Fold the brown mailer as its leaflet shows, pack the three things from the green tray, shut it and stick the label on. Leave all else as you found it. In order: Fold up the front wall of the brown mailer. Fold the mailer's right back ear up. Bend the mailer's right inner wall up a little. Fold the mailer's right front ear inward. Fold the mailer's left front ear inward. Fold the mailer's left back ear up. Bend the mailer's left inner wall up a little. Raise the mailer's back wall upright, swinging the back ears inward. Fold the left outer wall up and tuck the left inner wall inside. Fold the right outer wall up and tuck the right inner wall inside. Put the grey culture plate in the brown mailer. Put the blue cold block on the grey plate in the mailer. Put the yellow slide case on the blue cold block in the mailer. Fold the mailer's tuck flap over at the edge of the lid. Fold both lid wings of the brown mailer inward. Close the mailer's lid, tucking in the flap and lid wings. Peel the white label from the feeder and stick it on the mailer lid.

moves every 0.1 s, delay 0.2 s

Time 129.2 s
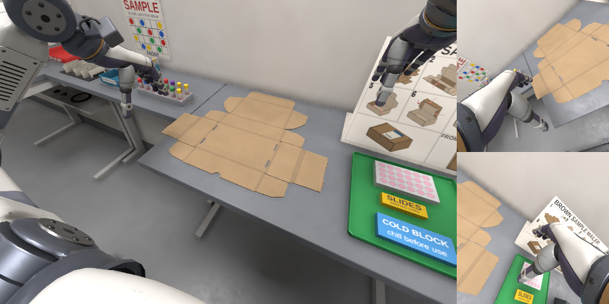C545 R578546344500600500546500589096t515488623i521606624m504606625r487607622l472604602e614534263 L452559353500600500454500411096t515512623i521394624m504394625r487393622l472396602e381563306 E528545

hold
R500499500 L500499500
R500495500e500495500 L500495500e500495500
R500489500e500489500 L500489500e500489500
R500483500e500483500 L500483500e500483500
R500479500e500479500 L500479500e500478500
R500474500e499475500 L500474500e499473499
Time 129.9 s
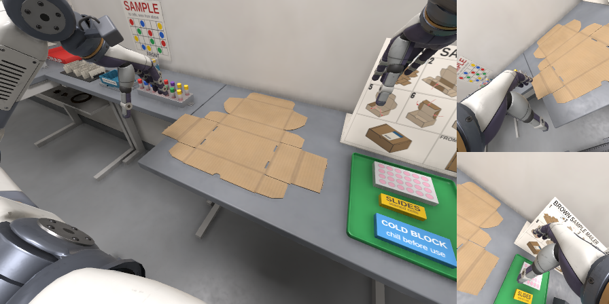C545 R578545344500600500546500589096t515488623i521606624m504606625r487607622l472604602e614533263 L452559353500600500454500411096t515512623i521394624m504394625r487393622l472396602e381561306 E528545

R500473500e499475500 L500473500e499471499
R500475500e499476500 L500474500e499474499
R500477500e500478500 L500477500e500477500
R500478500e500478500 L500478500e500478500
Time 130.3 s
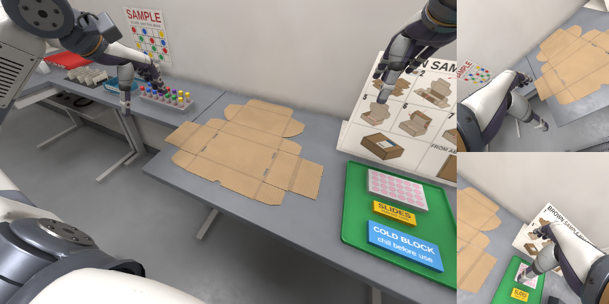C545 R578544344500600500546500589096t515488623i521606624m504606625r487607622l472604602e613531264 L452557353500600500454500411096t515512623i521394624m504394625r487393622l472396602e381559305 E528545

R500479500e500479500 L500479500e500479500
R500480500e500480500 L500480500e500480500
R500480500e500480500 L500480500e500481500
R500480500e500479500 L500480500e500481500
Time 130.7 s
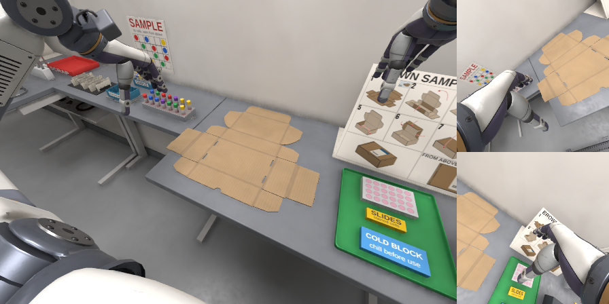C545 R578544344500600500546500589096t515488623i521606624m504606625r487607622l472604602e613531264 L452557353500600500454500411096t515512623i521394624m504394625r487393622l472396602e381559305 E528545

R500480500e501479500 L500480500e500481500
R500477500e500477500 L500478500e500477500
R500477500e500477500 L500477500e500477500
R500477500e500478500 L500477500e500477500
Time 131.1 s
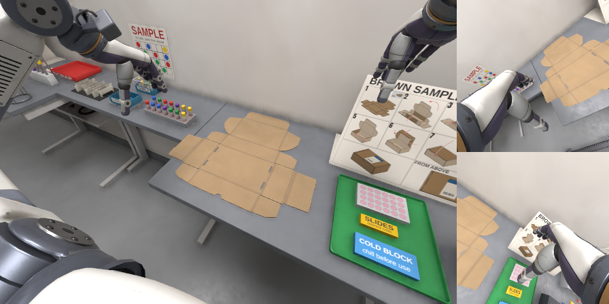C545 R578544344500600500546500589096t515488623i521606624m504606625r487607622l472604602e613531264 L452557353500600500454500411096t515512623i521394624m504394625r487393622l472396602e381559305 E528545

R500478500e500478500 L500478500e500478500
R500478500e500478500 L500479500e500478500
R500479500e500478500 L500479500e500479500
R500479500e500479500 L500479500e500479500
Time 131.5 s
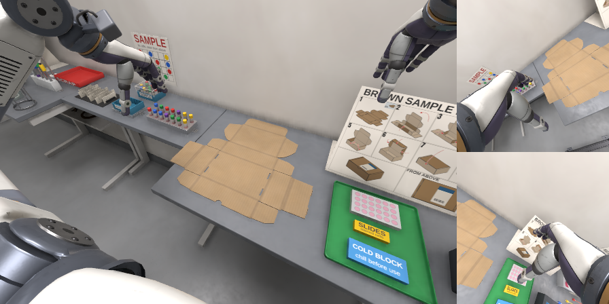C545 R578544344500600500546500589096t515488623i521606624m504606625r487607622l472604602e613531264 L452557353500600500454500411096t515512623i521394624m504394625r487393622l472396602e381559305 E528545

R500479500e500479500 L500479500e500480501
R500480500e501480500 L500480500e501481501
R500480500e501479500 L500480500e501481501
R500482500e502480499 L500481500e501483501
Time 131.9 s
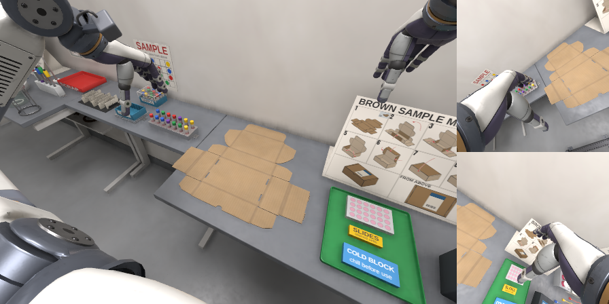C545 R578544344500600500546500589096t515488623i521606624m504606625r487607622l472604602e613531264 L452557353500600500454500411096t515512623i521394624m504394625r487393622l472396602e381559305 E528545

R500485500e502483499 L500485500e501487501
R500491500e501489500 L500490500e501492501
hold
hold
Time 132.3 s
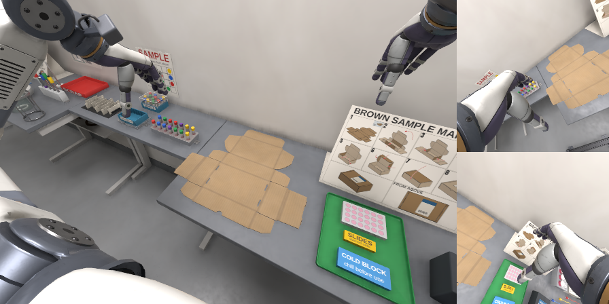C545 R578546344500600500546500589096t515488623i521606624m504606625r487607622l472604602e614533264 L452559353500600500454500411096t515512623i521394624m504394625r487393622l472396602e381562306 E528545

hold
R500499500
hold
hold
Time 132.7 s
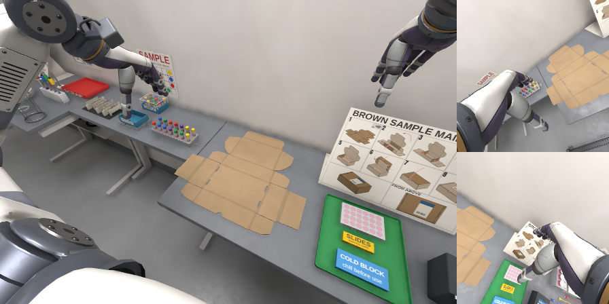C545 R578546344500600500546500589096t515488623i521606624m504606625r487607622l472604602e614534263 L452559353500600500454500411096t515512623i521394624m504394625r487393622l472396602e381563306 E528545

B500506500
B500518500
B500534500
B500548500
B500556500
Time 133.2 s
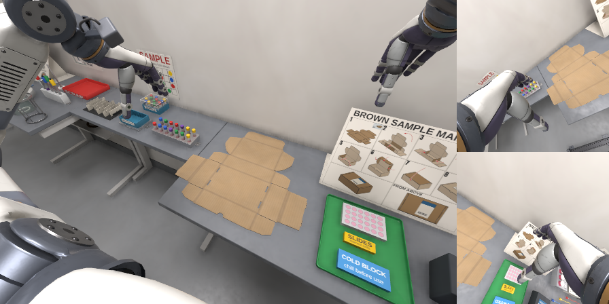C545 R578546344499600500546500589096t515488623i521606624m504606625r487607622l472604602e610534265 L451559353499600501454500411096t515512623i521394624m504394625r487393622l472396602e378563308 E528545

B500557500
B500552500
B500541500
B500526500
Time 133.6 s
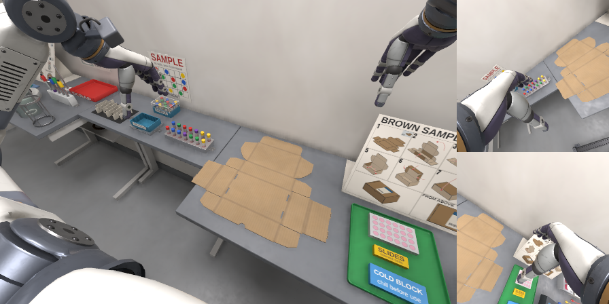C545 R578546344500600500546500589096t515488623i521606624m504606625r487607622l472604602e613534264 L452559353500600500454500411096t515512623i521394624m504394625r487393622l472396602e380563306 E528545

hold
hold
hold
hold
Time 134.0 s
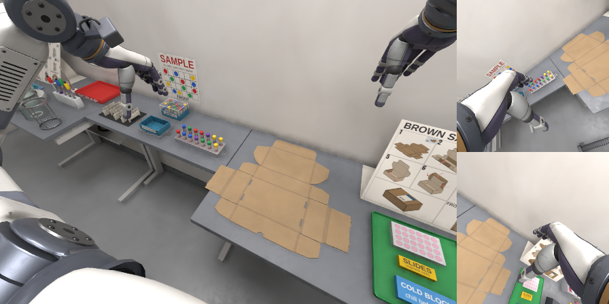C545 R578546344500600500546500589096t515488623i521606624m504606625r487607622l472604602e615534263 L452560353500600500454500411096t515512623i521394624m504394625r487393622l472396602e383563305 E528545

hold
hold
hold
hold
